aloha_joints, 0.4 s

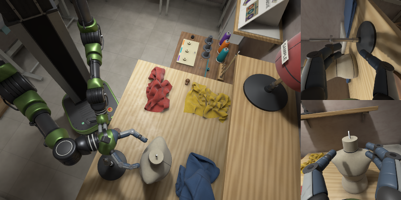R joints -15 35 61 82 -68 14, 769 135 323, 73 67 -12, 67 -74 0, 72, tips 0 -45 145, 12 44 147, -12 44 146. L joints -21 -3 92 -2 -54 4, 607 32 88, 92 -29 -26, -25 8 -97, 44, tips 0 31 145, 12 -30 147, -12 -30 146. Torso joints 694. Camera 863 104 926, -37 25 -89, 52 86 3
[-0.365, -0.049, 1.602, -0.041, -0.944, 0.068, 0.35, 0.000, 0.031, 0.145, 0.012, -0.030, 0.147, -0.012, -0.030, 0.146, -0.264, 0.613, 1.072, 1.426, -1.194, 0.236, 0.57, 0.000, -0.045, 0.145, 0.012, 0.044, 0.147, -0.012, 0.044, 0.146, 0.694]

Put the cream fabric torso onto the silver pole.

[-0.365, -0.048, 1.601, -0.040, -0.945, 0.068, 0.35, 0.000, 0.031, 0.145, 0.012, -0.030, 0.147, -0.012, -0.031, 0.146, -0.300, 0.765, 0.787, 1.478, -1.134, 0.099, 0.49, 0.000, -0.042, 0.145, 0.012, 0.040, 0.147, -0.012, 0.040, 0.146, 0.694]
